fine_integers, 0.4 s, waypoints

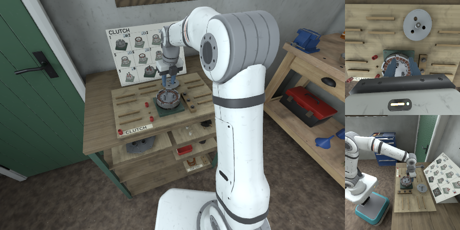R 598 235 118, 8 9 -99, 52 -85 -3, 35. Camera 1 158 569, 65 6 -76, 10 -100 0
59812,23478,11819,-29612,-8276,-1613,3457

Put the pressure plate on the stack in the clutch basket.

71688,23977,8518,-27104,-11016,-5567,3198
